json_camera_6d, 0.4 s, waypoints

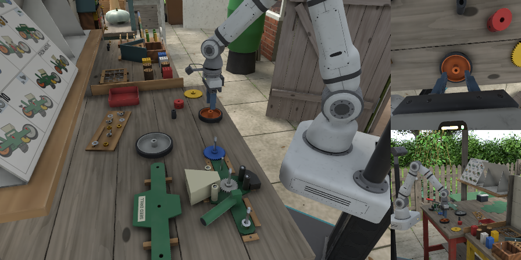R 62 -108 1033, 0 82 57, -22 -56 80, 42. Base. Camera 568, 0 -82 -57
{"arm": {"position": [0.062, -0.108, 1.033], "rotation": [-0.976, 0.125, -0.176, -0.216, -0.557, 0.802], "gripper": 0.042}, "base": [0.000, 0.000, 0.000]}

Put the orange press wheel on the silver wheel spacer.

{"arm": {"position": [0.062, -0.100, 1.038], "rotation": [-0.977, 0.122, -0.175, -0.214, -0.559, 0.801], "gripper": 0.035}, "base": [0.000, 0.000, 0.000]}
